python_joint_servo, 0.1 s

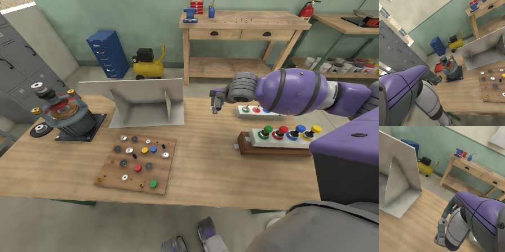R joints 67 74 -60 123 37 -65 83, 476 -295 153, 7 16 -99, 92 -40 0, 8, tips 18 31 106, 18 62 108, 6 45 65, -10 42 58. L joints 81 116 -31 128 106 -68 23, 339 382 429, 0 0 -100, -100 0 0, 96, tips 15 12 123, 21 -106 124, 4 -106 125, -12 -107 122. Torso joints 451. Base. Head -24 53. Camera 145 -30 567, 55 -25 -80, -41 -91 0
right.servo_j([1.162, 1.287, -1.041, 2.141, 0.642, -1.140, 1.455])
right.gripper.move(0.008)
right.move_thumb(0.018, 0.031, 0.106)
right.move_index(0.018, 0.062, 0.108)
right.move_middle(0.006, 0.045, 0.065)
right.move_ring(-0.010, 0.042, 0.058)
left.servo_j([1.406, 2.033, -0.536, 2.226, 1.842, -1.194, 0.405])
left.gripper.move(0.096)
left.move_thumb(0.015, 0.012, 0.123)
left.move_index(0.021, -0.106, 0.124)
left.move_middle(0.004, -0.106, 0.125)
left.move_ring(-0.012, -0.107, 0.122)
torso.move(0.451)
base.move(0.000, 0.000, 0.000)
head.move(-0.420, 0.926)

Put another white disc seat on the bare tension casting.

right.servo_j([1.111, 1.357, -1.031, 2.041, 0.654, -1.030, 1.451])
right.gripper.move(0.000)
right.move_thumb(0.017, 0.033, 0.104)
right.move_index(0.019, 0.057, 0.106)
right.move_ring(-0.010, 0.041, 0.058)
left.servo_j([1.406, 2.033, -0.535, 2.227, 1.842, -1.194, 0.405])
head.move(-0.423, 0.926)
